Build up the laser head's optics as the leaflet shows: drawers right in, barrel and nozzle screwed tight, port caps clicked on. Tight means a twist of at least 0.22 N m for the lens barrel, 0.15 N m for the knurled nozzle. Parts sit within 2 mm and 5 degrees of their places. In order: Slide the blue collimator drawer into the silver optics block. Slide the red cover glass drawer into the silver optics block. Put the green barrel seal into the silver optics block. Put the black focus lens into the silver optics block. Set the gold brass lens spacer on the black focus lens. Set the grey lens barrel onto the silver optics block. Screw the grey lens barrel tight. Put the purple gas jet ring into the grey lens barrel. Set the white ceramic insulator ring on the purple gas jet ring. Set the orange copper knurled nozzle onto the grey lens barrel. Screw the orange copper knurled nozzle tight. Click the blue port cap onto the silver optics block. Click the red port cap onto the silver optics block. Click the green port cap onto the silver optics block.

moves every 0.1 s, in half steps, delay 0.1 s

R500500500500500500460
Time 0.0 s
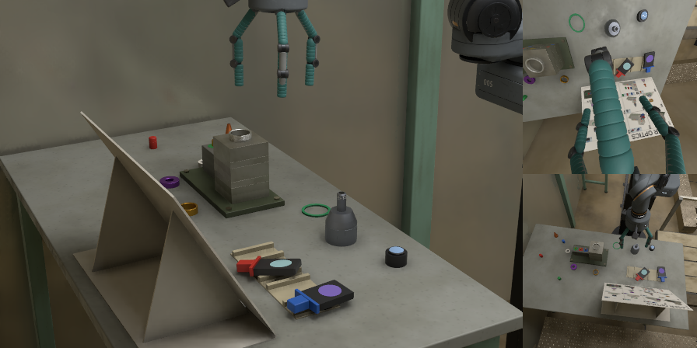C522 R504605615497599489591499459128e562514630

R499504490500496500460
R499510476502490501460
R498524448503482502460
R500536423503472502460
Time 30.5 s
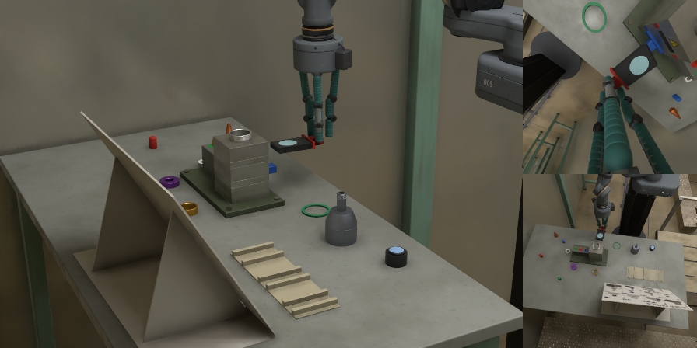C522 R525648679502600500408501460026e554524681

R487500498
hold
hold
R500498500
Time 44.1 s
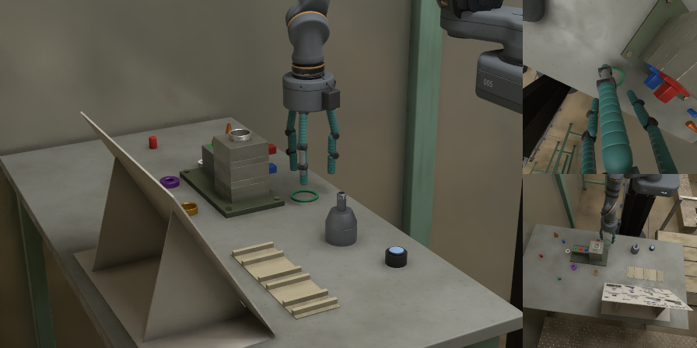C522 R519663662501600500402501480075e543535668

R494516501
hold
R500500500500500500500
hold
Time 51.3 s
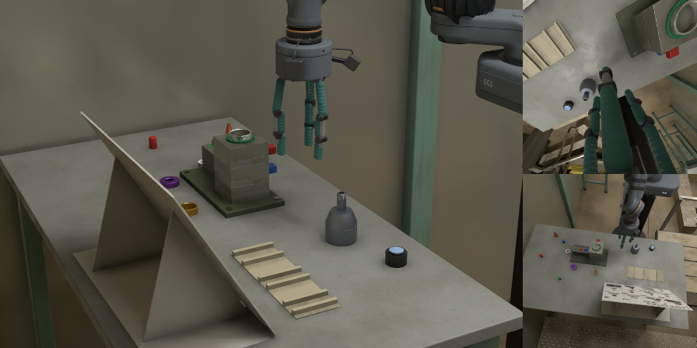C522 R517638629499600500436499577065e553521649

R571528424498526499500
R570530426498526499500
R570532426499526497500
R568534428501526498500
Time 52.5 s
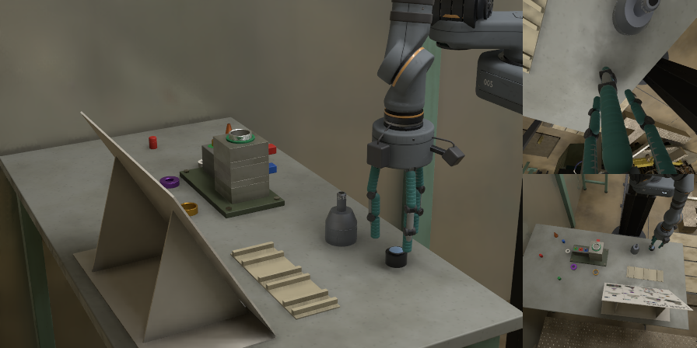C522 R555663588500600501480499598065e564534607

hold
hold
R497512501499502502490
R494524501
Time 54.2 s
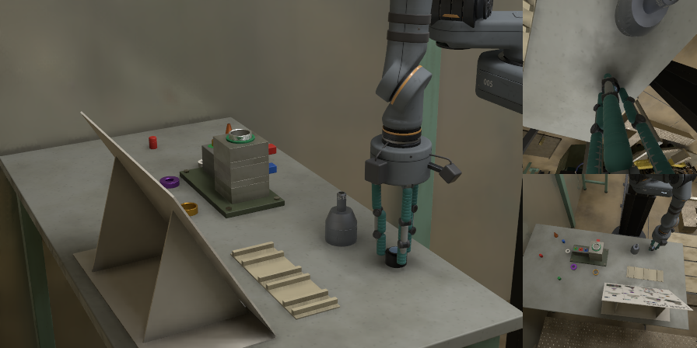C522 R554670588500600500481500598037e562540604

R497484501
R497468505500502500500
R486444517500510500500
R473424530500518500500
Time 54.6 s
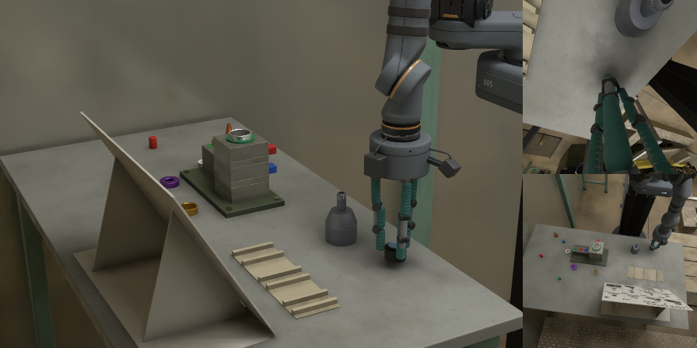C522 R554667589500600499481500598036e563537606

R463416543501526498500
R457420548501530498500
R452424552503534499500
R449426557503536499500
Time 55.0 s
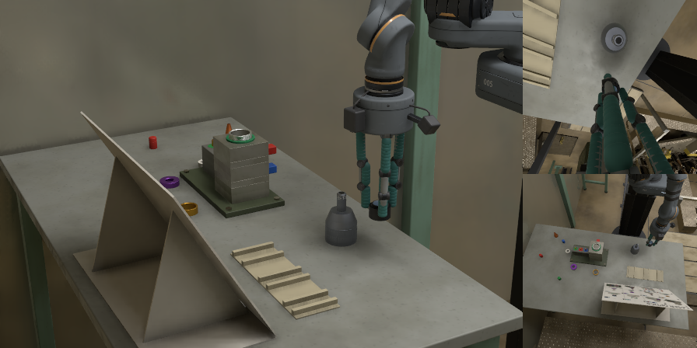C522 R546649597500600499499501600036e563524622

R447434556502536501500
R446440558500538500500
R443444558500538500500
R445452559503538499500
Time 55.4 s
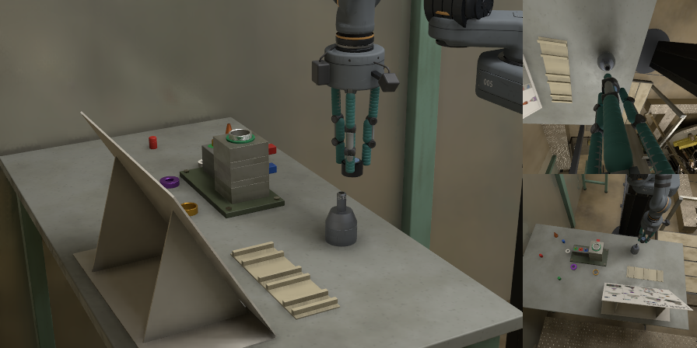C522 R535634609500600499527501596036e563516638

R446458558503538499500
R447462556502538501500
R444468557502536501500
R446474558502536501500
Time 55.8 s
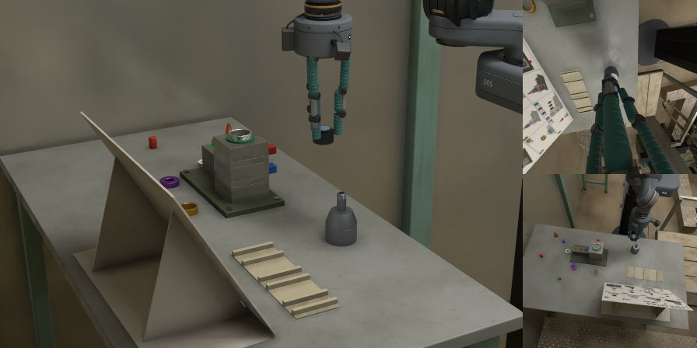C522 R523624623500600500554500584036e562514648

R446480558502538501500
R446484558500538500500
R446488558500536500500
R446494558502536501500
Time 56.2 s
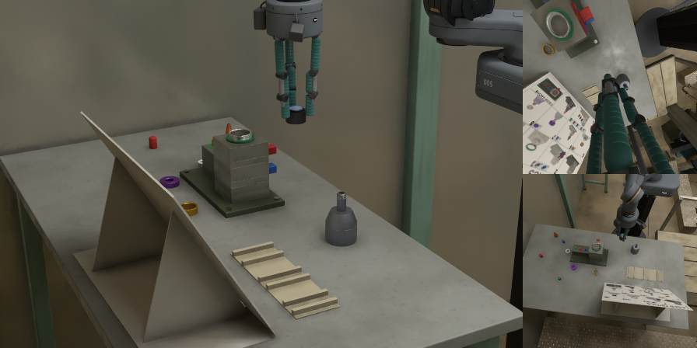C522 R511619635500600500575500566036e558515654

R446502558502538501500
R444508557502538501500
R446516558501536503500
R447524556501536503500
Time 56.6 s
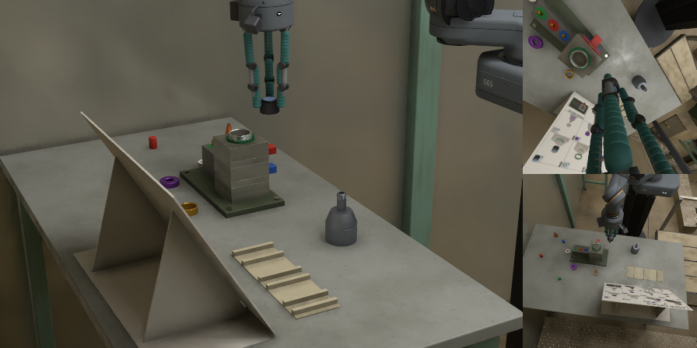C522 R498619648501600500591499541036e550520659

R449536553501534503500
R452546548502530501500
R470546531502520501500
R487536513501508503500e485522512
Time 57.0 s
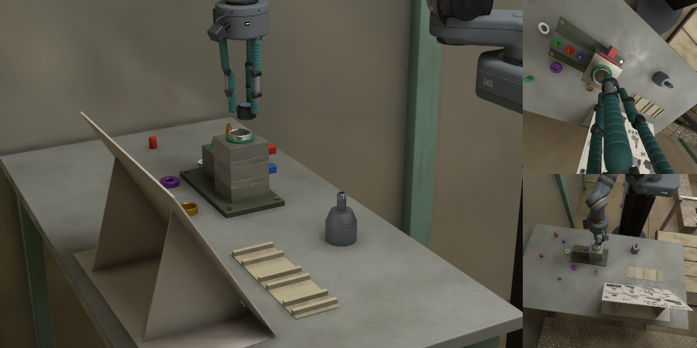C522 R487627660501600500599499517036e540528664

R498518503501502503500
hold
hold
R499500497
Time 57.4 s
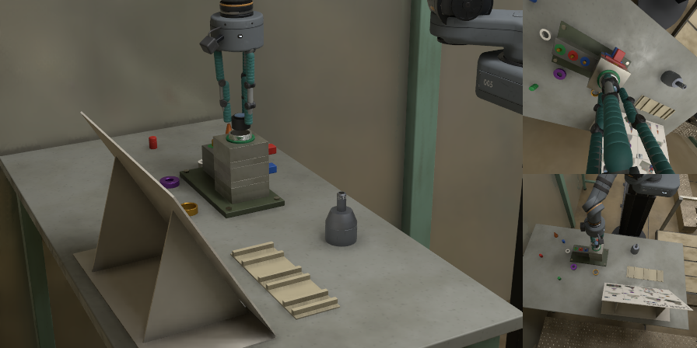C522 R486632662500600500599500512036e538531665

hold
hold
R497506501
R497514501499500502500
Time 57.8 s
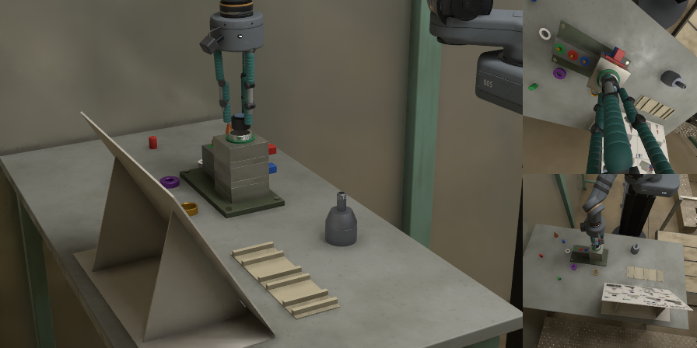C522 R486632662500600500599500513036e538531665

R498516499
R500514500
R500514500
R500516500
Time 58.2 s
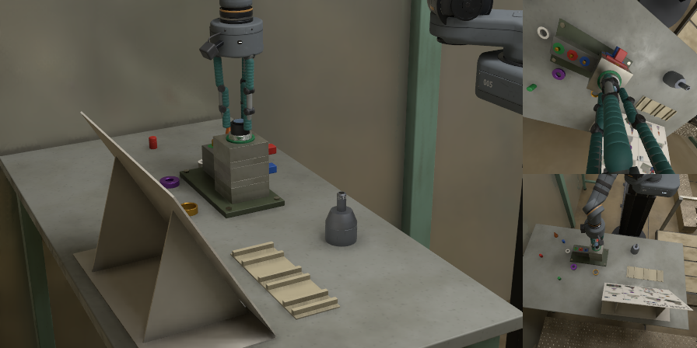C522 R485635662500600500599501513036e537532665

R500514500
R500508500
R500502500
hold
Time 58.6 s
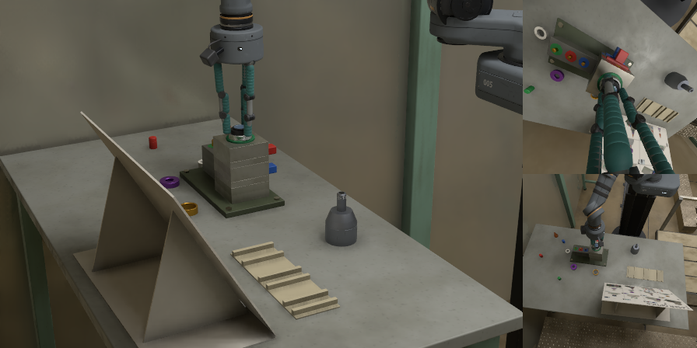C522 R485638662500600500599500513036e536533665

hold
R500502500500500500521
hold
hold
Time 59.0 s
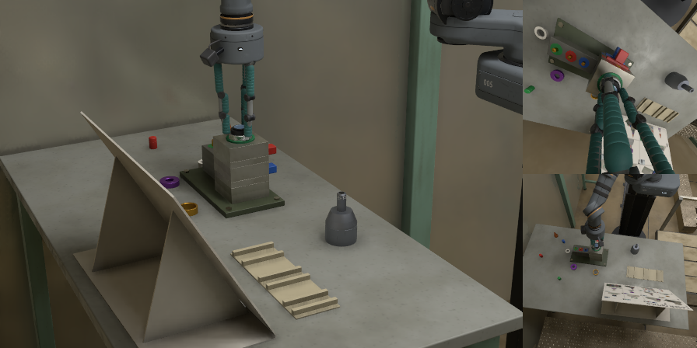C522 R485638662499600500599501513041e536533665

hold
hold
hold
R500490500
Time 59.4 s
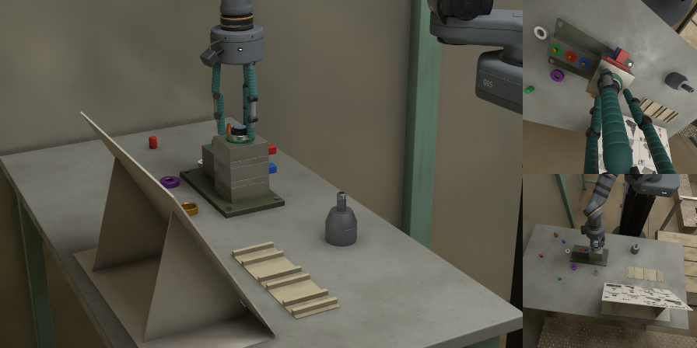C522 R485638662499600500599501513057e536533665

R500474500
R502462494502502501500
R506458483505508503500
R512466467510514507500
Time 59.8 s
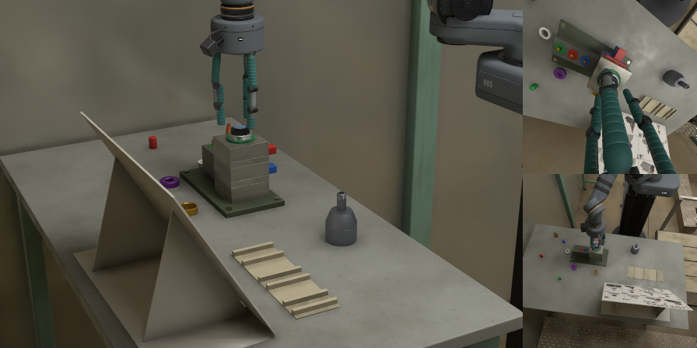C522 R485632661498600501599502511057e538531665

R516476453515522510500
R515486448516528513500
R511496450516530515500
R506504454517530518500
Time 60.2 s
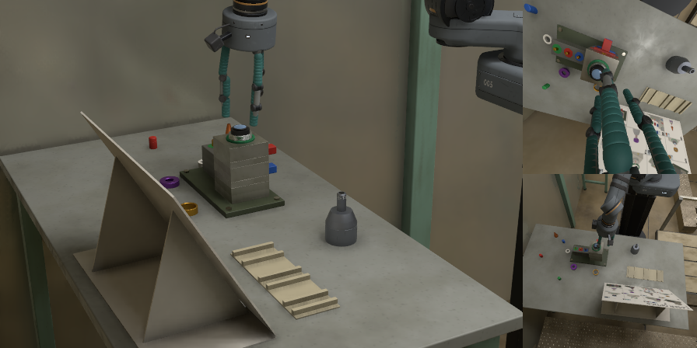C522 R488627653492599510600508497057e544524656

R498510458517530518500
R493516462514530519500
R489520466513530520500
R485524471515530521500
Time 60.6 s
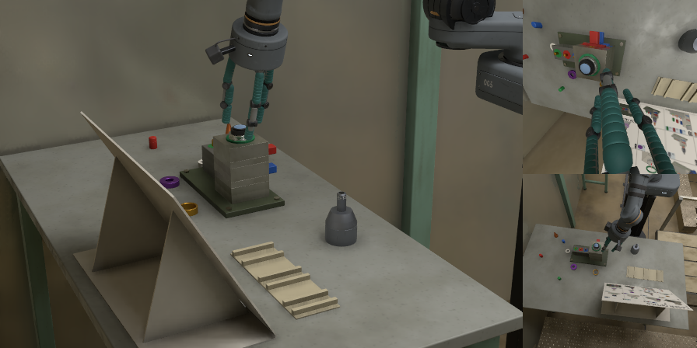C522 R488629643482595524594523476057e546524643

R482528476514528523500
R480528480512524522500
R482522488508518517500e488536475
R481520492505516515500e491548499
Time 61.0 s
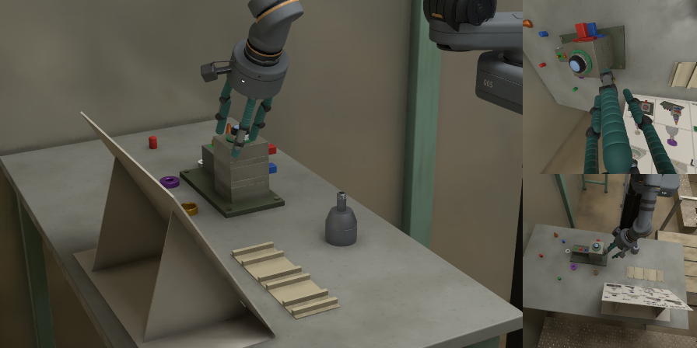C522 R484636637473588539581542459057e543530631

R482520498505514515500e498566513
R478526497506514516500e509590520
R472536496507518522500e510616511
R463548495507522526500e506638502
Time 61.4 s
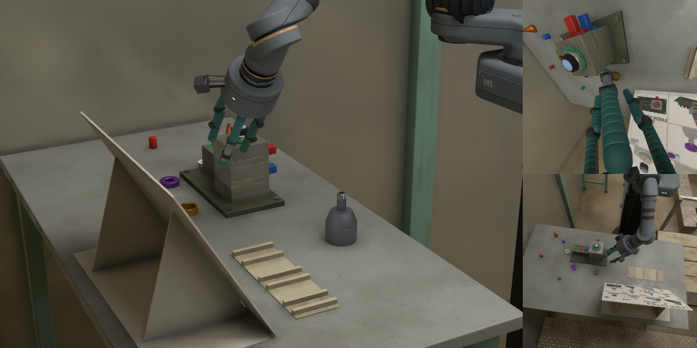C522 R479641637468583547569554452057e542545632

R453556498508522529500e499650494
R444562509508520529500
R438570519506518528500
R444566523504514524500e487638501
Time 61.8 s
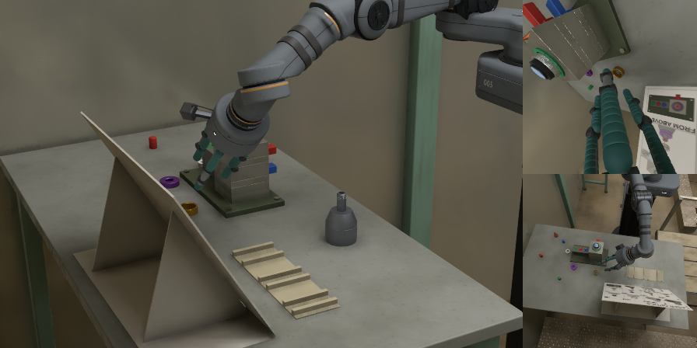C522 R469653638462572557548569445057e541576631

R463550521502508516500e492598505
R479526515e497546508
R491510506
hold
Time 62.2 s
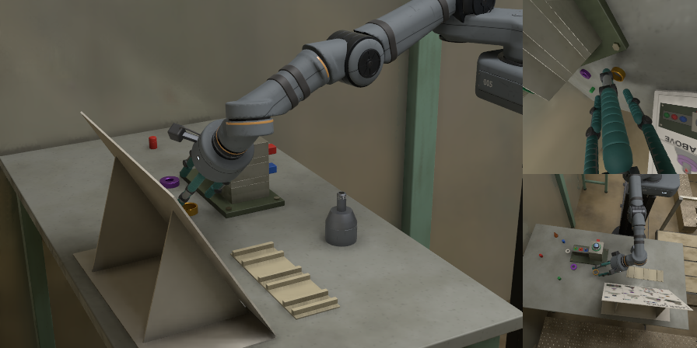C522 R462662642460568561538573444057e538597631

hold
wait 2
R498500499
hold
hold
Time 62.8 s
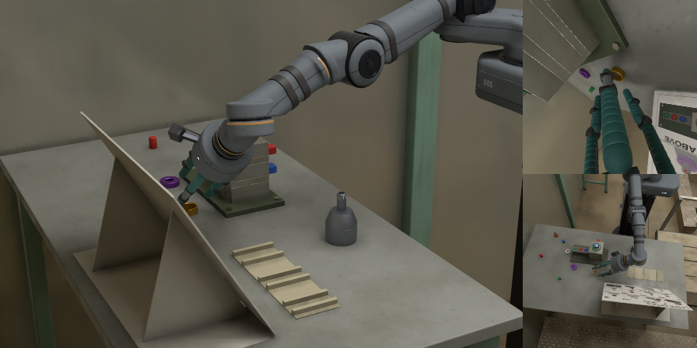C522 R462663642459568561538573444057e538597631

hold
R497508505
R492518509
R489524514e496526507
R487526516
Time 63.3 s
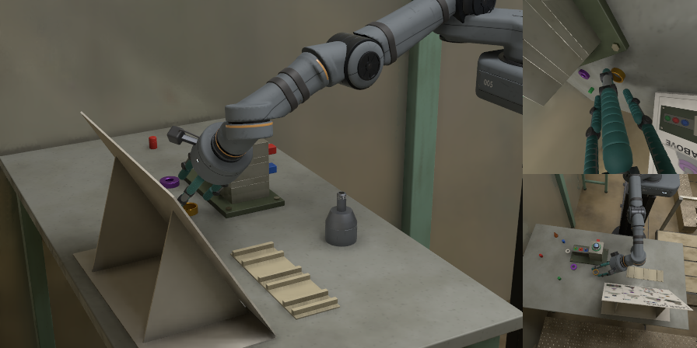C522 R461665643459568561538573444057e538598631

R490526515
R492520512
R496510507
hold
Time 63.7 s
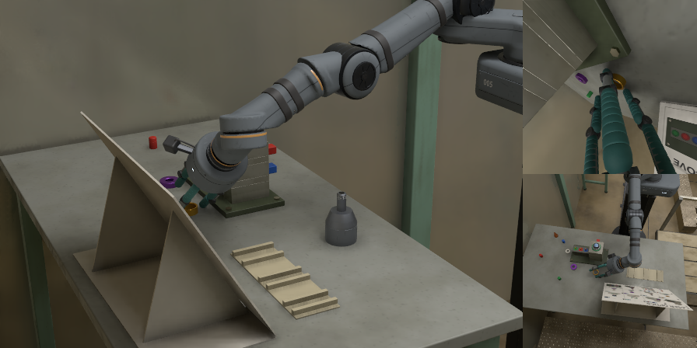C522 R459670646459568561538573444057e536603633

hold
R499504502502500501460
R499504502502500501460
R499504502501500498460
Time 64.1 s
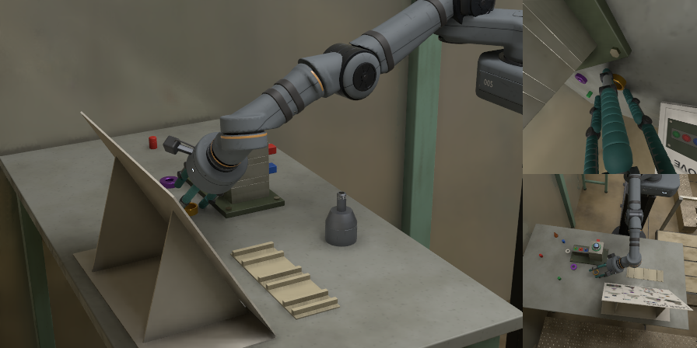C522 R459670646458568560538573444057e537603633

R499502504501500498460
R501500503500500500460
R500500500500500500460
R501500498500500500460
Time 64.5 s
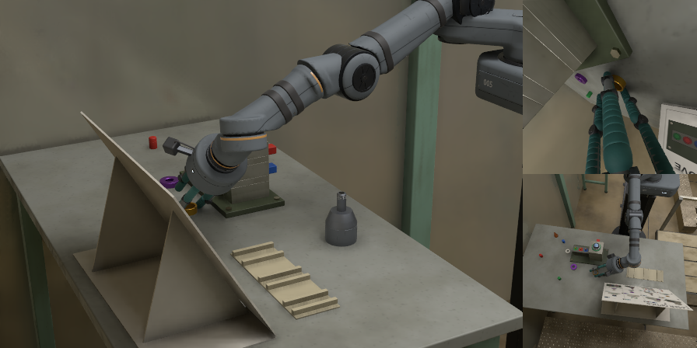C522 R458670647458568561538574444045e537603633

R499496497500500500460
R500482500
R498464499
R497438498
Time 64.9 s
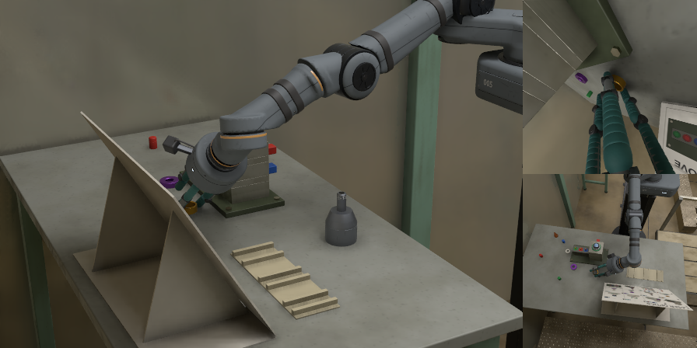C522 R458669646458568561538574444044e537603633

R494414494500502500500
R498400496500504500500
R506396499501506498500
R518398509
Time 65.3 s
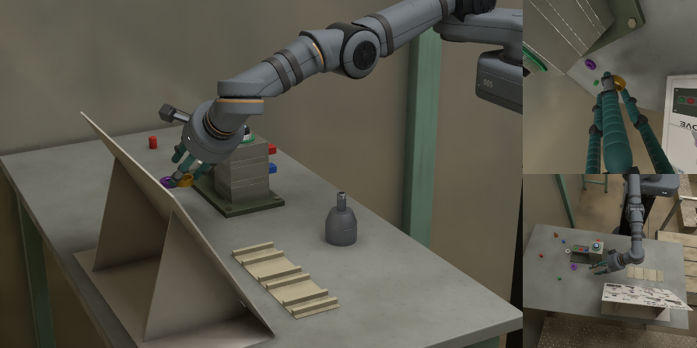C522 R458652645458568560538573443044e536592634

R531404518502506501500
R549416532502506501500
R562426540501506498500
R575450549501508498500
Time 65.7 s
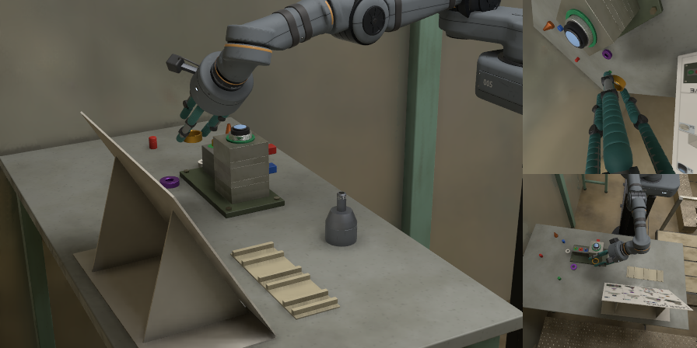C522 R463633648460568561536574443044e542578638

R579470554501508498500
R573496550
R558516540501504498500
R535526523501504498500
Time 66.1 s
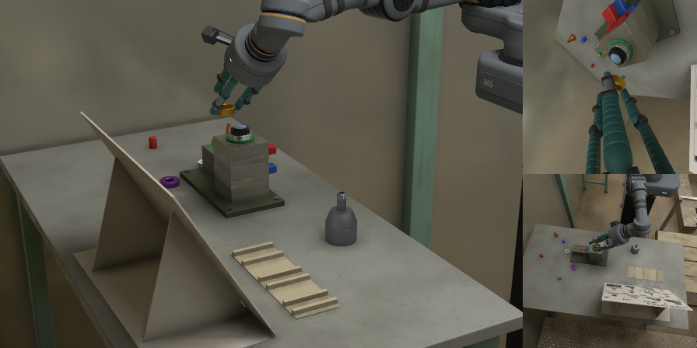C522 R481623660462568563534573441044e556571648

R513528509
R503520502
hold
hold
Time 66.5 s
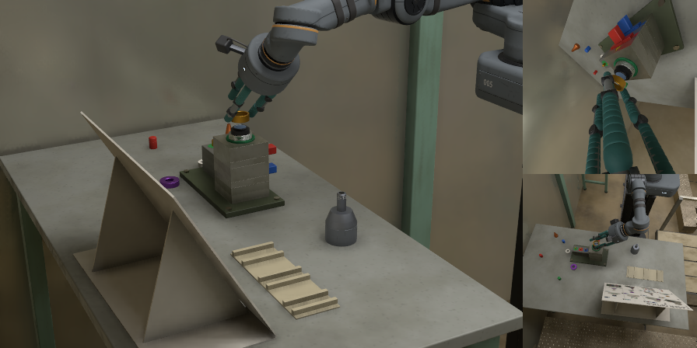C522 R485628663464568564533573441044e560574650

hold
hold
hold
hold
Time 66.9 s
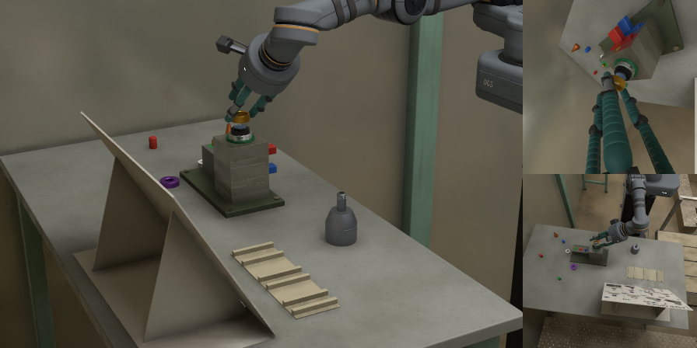C522 R485628663464568564534573441044e560573650

R500500500
hold
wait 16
R500510500
R500518500501500503500
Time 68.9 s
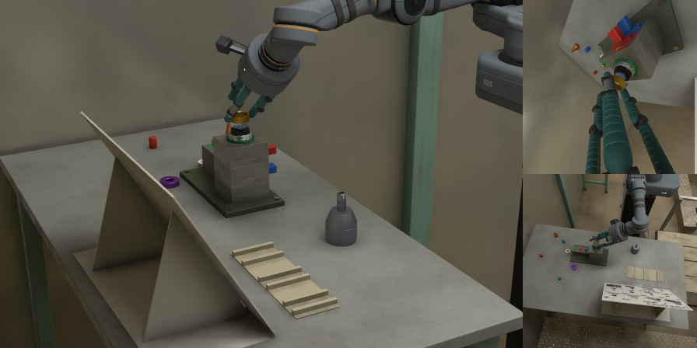C522 R485629663464568564533573441044e560574650

R498518499
R500512500
R500508500
R500506500
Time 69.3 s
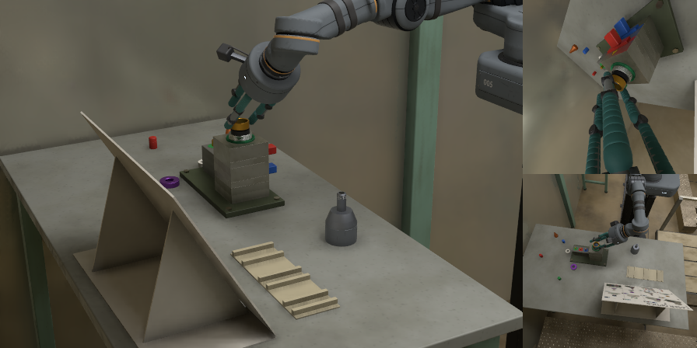C522 R485632663463567564533574441044e560576650

hold
R500502500
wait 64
R500502500500500500521
hold
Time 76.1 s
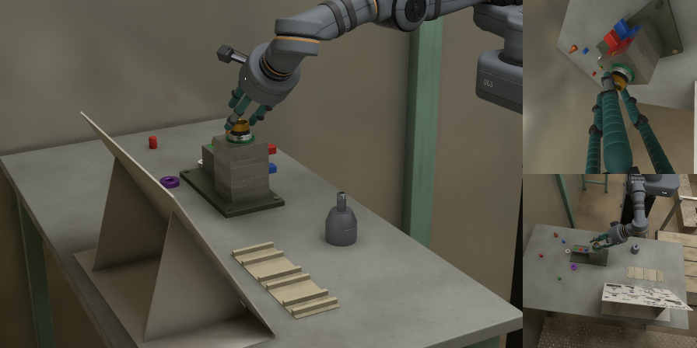C522 R485632663463567564533574441044e560577650

hold
hold
hold
hold
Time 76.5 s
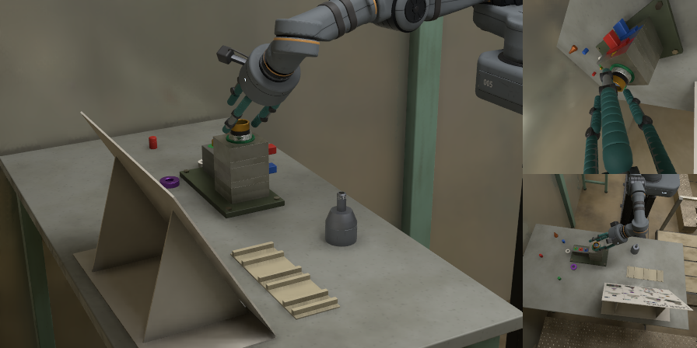C522 R485633663463567564533574441059e560577650

R502494497
R507480490
R512470482501498498500
R515466477502496494500
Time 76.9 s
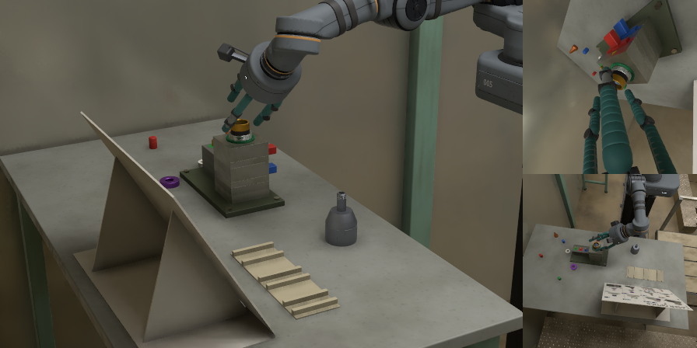C522 R486631662463567564533574441065e561575649

R517472473503490488500
R519480474503482481500
R521490475505478474500
R521494478506476473500
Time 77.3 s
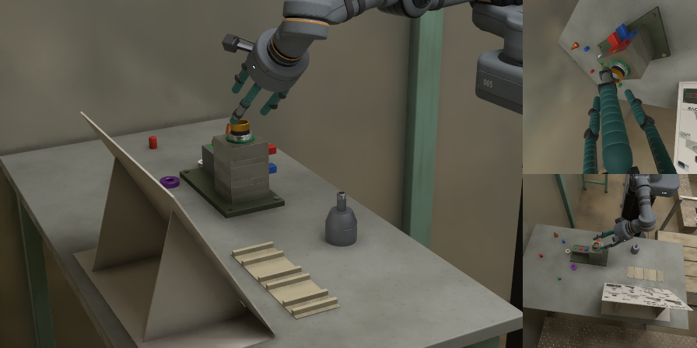C522 R490625656464570562544571446065e562569647

R519498479506474473500
R518500480503474473500
R519500479503474473500
R519500479504472476500
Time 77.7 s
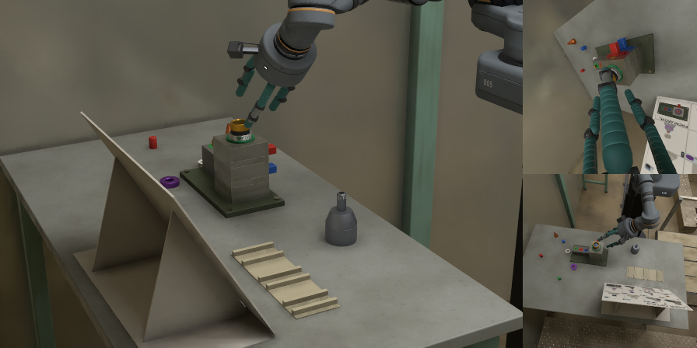C522 R494624651467574558567562459065e563563646

R518504480504472476500
R519504481502472475500
R518504483502472475500
R516502482504470476500
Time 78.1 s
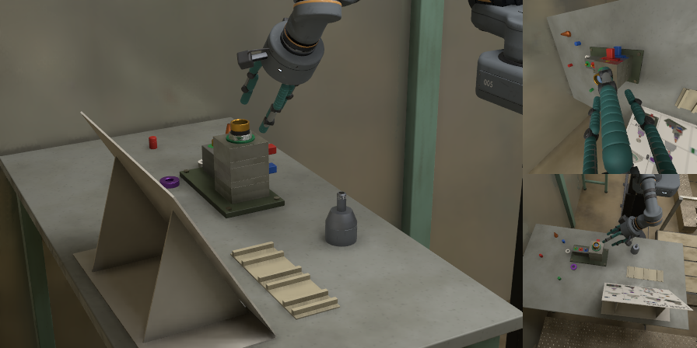C522 R498625647469579553585548478065e565559646

R516504482504470476500e502468501
R519504481501472477500
R518506483501470477500
R518504483500470478500
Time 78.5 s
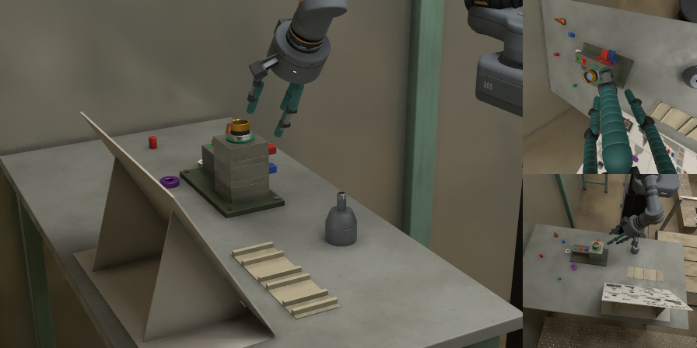C522 R502626643472583548595532500065e566553646

R518506483501470479500
R516506482501470479500
R516508482501468479500e502472501
R516506482499468480500
